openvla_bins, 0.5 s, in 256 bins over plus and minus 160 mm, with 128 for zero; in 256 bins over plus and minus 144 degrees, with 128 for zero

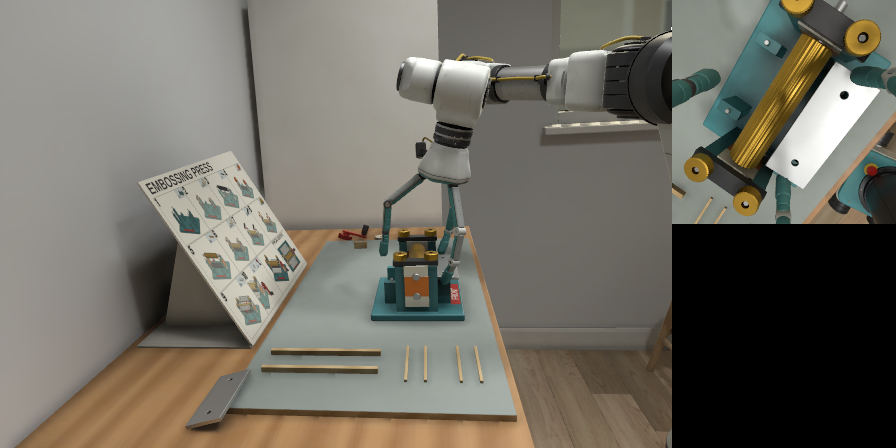R 151 59 988, -16 92 35, 98 19 -6, 126, tips 0 -68 200, 61 35 199, -62 34 199. Base. Camera 379, -6 -97 -23

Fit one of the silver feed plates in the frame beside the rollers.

127 132 129 128 129 128 163 128 128 128 126 128 128 130 128 127 128 128 128
